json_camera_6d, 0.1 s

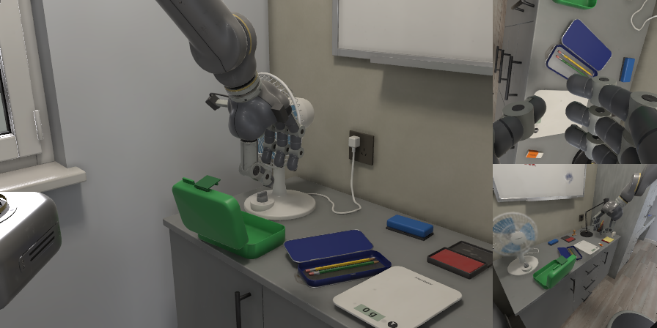R 60 -7 1049, 34 65 67, 54 -73 43, 20, tips 0 -43 176, 30 1 172, 0 1 172, -30 1 172. Camera 634, -4 -95 -31
{"arm": {"position": [0.060, -0.007, 1.049], "rotation": [-0.771, -0.212, 0.601, 0.536, -0.725, 0.432], "gripper": 0.020, "thumb": [0.000, -0.043, 0.176], "index": [0.030, 0.001, 0.172], "middle": [0.000, 0.001, 0.172], "ring": [-0.030, 0.001, 0.172]}}

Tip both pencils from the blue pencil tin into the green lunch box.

{"arm": {"position": [0.065, 0.010, 1.061], "rotation": [-0.891, 0.009, 0.454, 0.319, -0.700, 0.639], "gripper": 0.017, "thumb": [0.000, -0.043, 0.176], "index": [0.030, -0.002, 0.169], "middle": [0.000, -0.002, 0.169], "ring": [-0.030, -0.002, 0.169]}}
